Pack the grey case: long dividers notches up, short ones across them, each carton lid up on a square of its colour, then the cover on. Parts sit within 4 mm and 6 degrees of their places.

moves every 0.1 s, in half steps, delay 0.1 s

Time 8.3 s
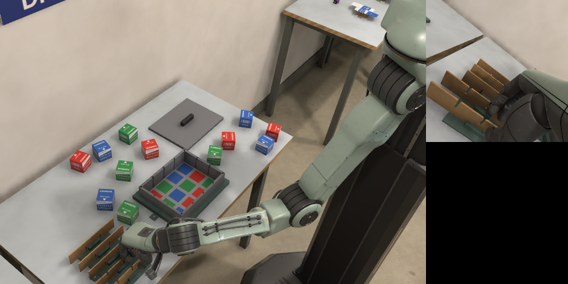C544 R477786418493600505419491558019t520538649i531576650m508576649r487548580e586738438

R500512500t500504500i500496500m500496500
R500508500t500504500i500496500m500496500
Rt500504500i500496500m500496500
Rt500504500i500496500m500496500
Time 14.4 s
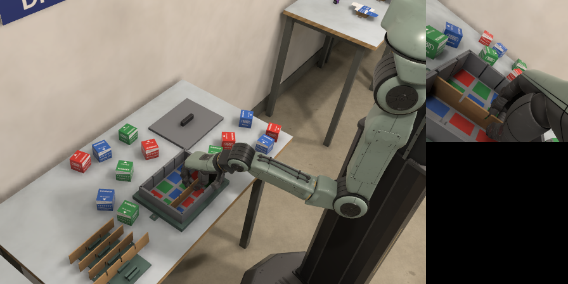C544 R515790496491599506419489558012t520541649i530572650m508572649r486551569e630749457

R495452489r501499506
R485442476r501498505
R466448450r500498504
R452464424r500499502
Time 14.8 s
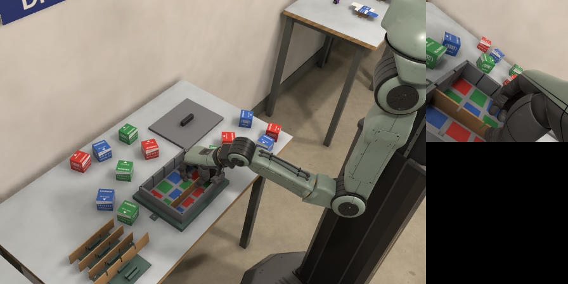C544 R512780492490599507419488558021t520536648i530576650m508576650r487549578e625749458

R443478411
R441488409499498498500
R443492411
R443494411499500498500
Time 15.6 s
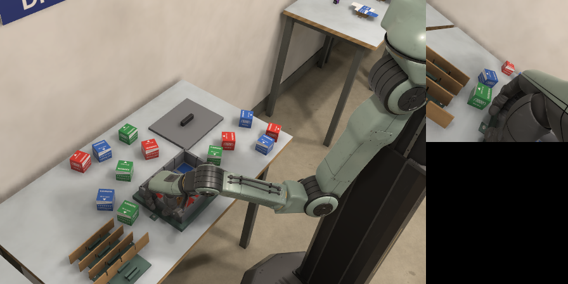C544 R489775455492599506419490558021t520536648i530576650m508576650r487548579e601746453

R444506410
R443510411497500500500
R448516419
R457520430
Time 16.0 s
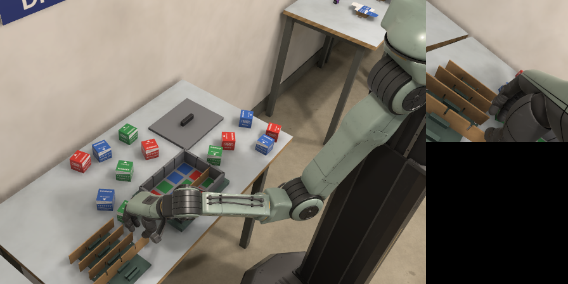C544 R474777433493600505419491558021t520536648i530576650m508576650r487548579e584738442

R471524454
R485522476
R495514494
hold
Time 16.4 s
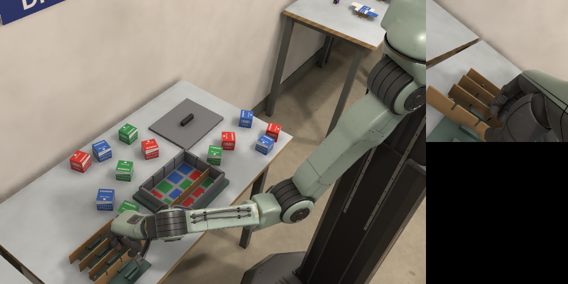C544 R469782424493600505419491558021t520536648i530576650m508576650r487548579e580735438

R501502502
hold
R500502500t500501500i500499500m500499500
R498510501t500504500i500495500m500495500
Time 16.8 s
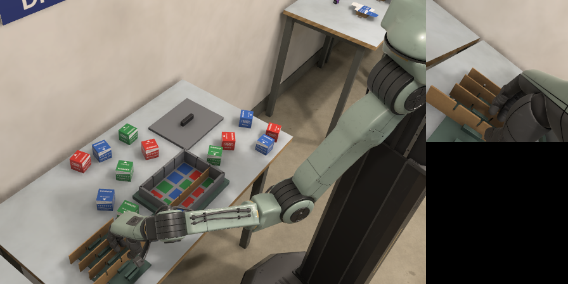C544 R469782424493600505419491558021t520536648i530576650m508576650r487548579e580735438

R498518504
R498524504t499504500i500495500m500495500
R497528502t499503500i500495500m500495500
R498524501t500503500i500495500m500495500
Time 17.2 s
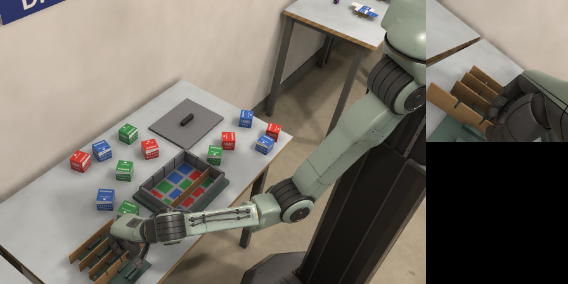C544 R468786424493600505419491558012t520540648i531571650m508571650r487548579e580735439

R500514500t500504500i500495500m500495500
Rt500504500i500495500m500495500
R500502500t500501500i500495500m500496500
Rt500502499i500499499m500499499
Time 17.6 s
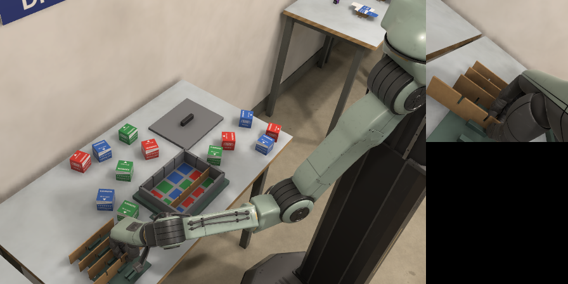C544 R468789424493600505419491558002t519544649i531564650m508564650r487548579e580735439

Rt501508497i499498498m499498498r500500497
R500498500t502514495i499496497m499496497r500500496
R500486500i499495498m499495497
R501470502t501513496r500500497
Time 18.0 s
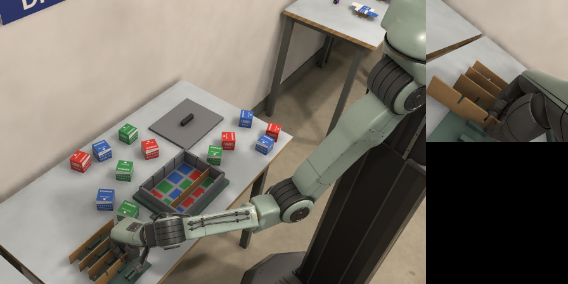C544 R468789424493600505419491558000t520546648i531563649m508563649r487548576e580735439

R503448508t501512496i499494498r500500497
R508434521r500500497
R521434549m500494498r500501497
R534446577r500501497
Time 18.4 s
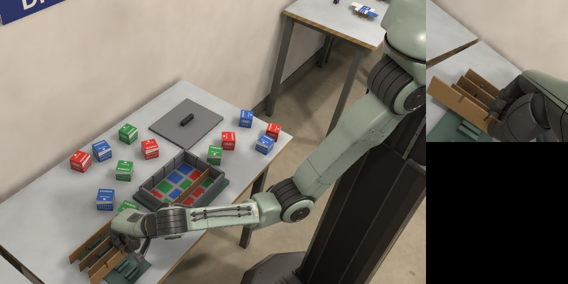C544 R469779426492600505419491558000t520546648i531563649m508564649r487548573e581736440

R540462592
R542476598r500501497
R544486601498500501500
R544492601
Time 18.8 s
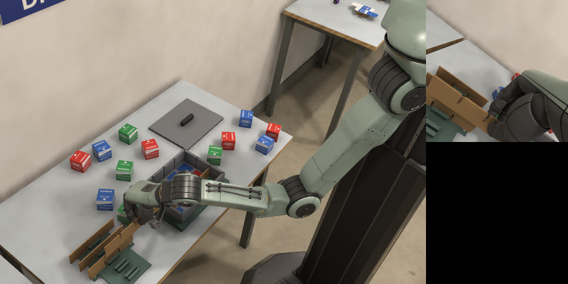C544 R478769448492600504419491558000t520546648i531563649m508563649r487550569e592742450

R544496601r500502499
R544500601500500500500
R544502601
R543502600500500500500
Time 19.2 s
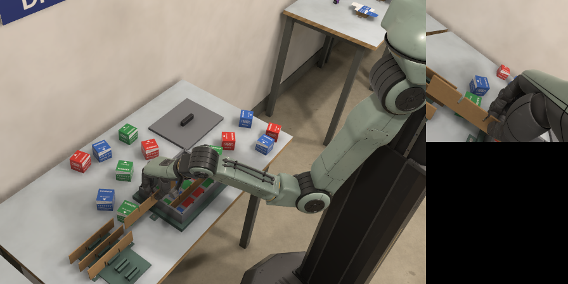C544 R487769468491600503419491558000t520546648i531563649m508563649r487552567e599745456

R541502601
R543502600
R541506594500502500500
R534506581
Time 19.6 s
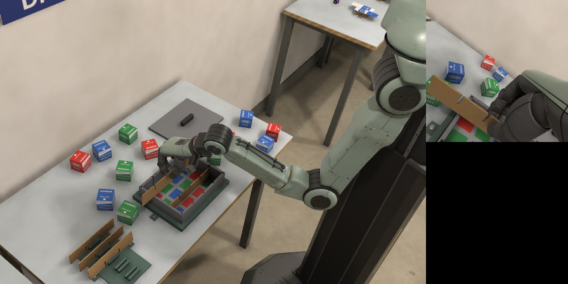C544 R497769490491600502419491558000t520546648i531563649m508563649r487552567e608747461

R526508560500500500500
R516510535
R506506515
R501502504
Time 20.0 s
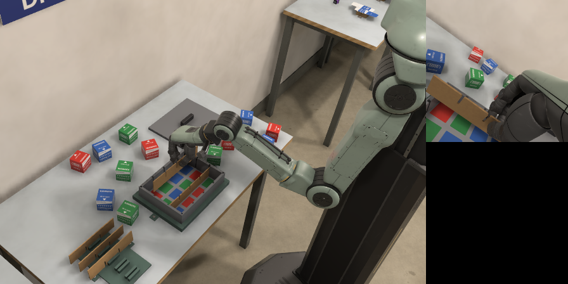C544 R503771504491600502419491558000t520546648i531563649m508563649r487552567e611748463

hold
hold
R503500498507502507500
R506502498512502513500
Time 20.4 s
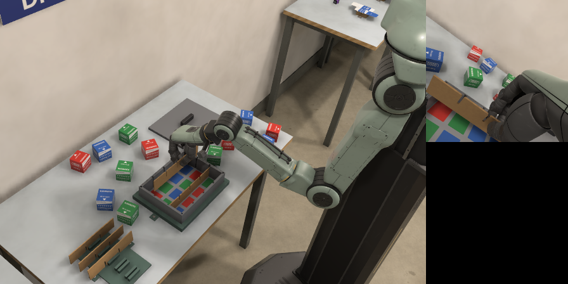C544 R503771504489599504420488558000t520546648i531563649m508563649r487552567e613748462

R506512498
R502520499502500503500
R498522501
R498516501
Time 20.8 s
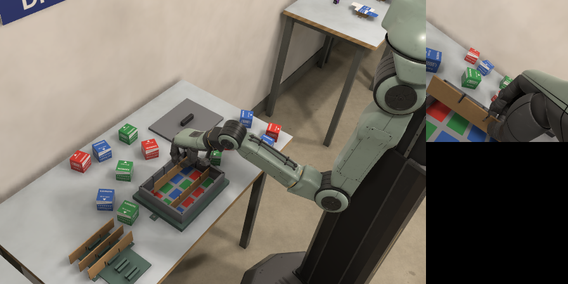C544 R503775504485599508420483558000t520546648i531563649m508563649r487552567e617749461

R501510502
R504508502
R504508502
R501510502
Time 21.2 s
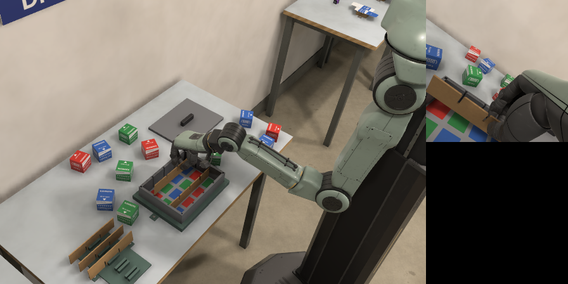C544 R504777505485599508420483558000t520546648i531563649m508563649r487552567e618749461

R499514498503500498500
R498514497506500498500
R498508497
hold
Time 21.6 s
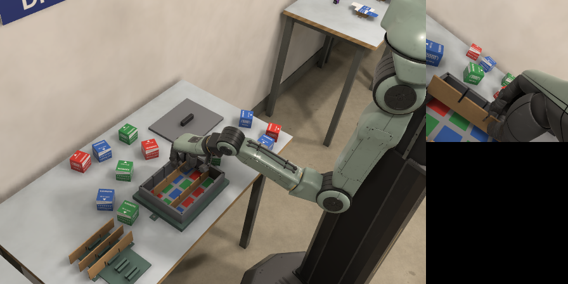C544 R503779504486598510420482557000t520546648i531563649m508563649r487552567e618749460

hold
hold
R500526500t500506498i499497499m500497498
R500550500500500497500t500499500i500499500m500499500
R502550499i500501500m500501500
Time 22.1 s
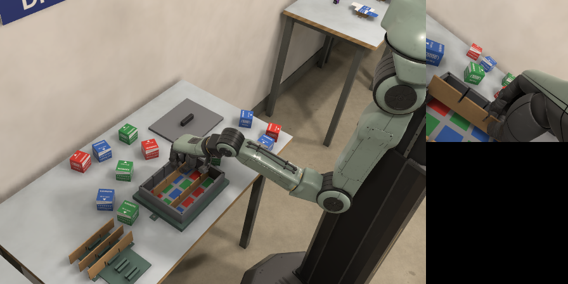C544 R503783504486599510420483557000t520545648i531563649m508563649r487552567e619749460

R500536500
R500522500t500500499i500501500m500501500
R500510500t500499500i500502500m500502500
Rt500495500i500506500m500506500r500500501
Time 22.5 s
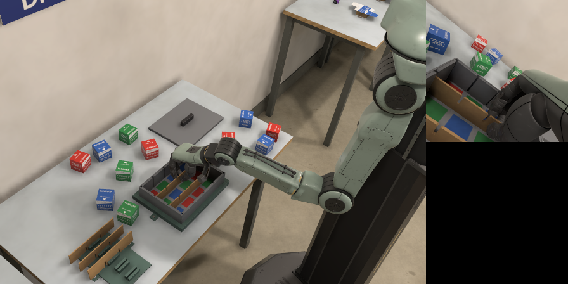C544 R503790504487599510420483557002t520544647i531565649m508565650r487552567e620749460

R500498500t500490501i500510500m500511500r500498505
R500488500t500492500i500509500r500499506
R499474498t500496500r500499506
R495456494t500500501r500499506
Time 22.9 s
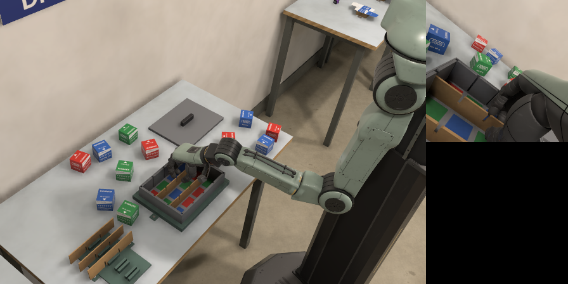C544 R503789504487599510420483557021t519535648i531575649m508575650r487551573e619749460

R489446485t500501501i500501501m500501500r500498505
R471450460r500498504
R452462434499500498500
R442476421
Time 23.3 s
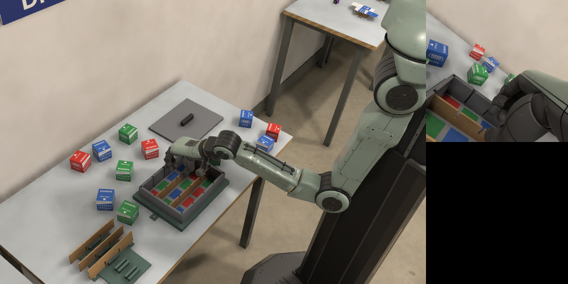C544 R499778498486599510420483557022t519536649i531576650m508577650r487548579e613748460

R440486418498500497500
R440490418
R438492419498500497500
R440496418
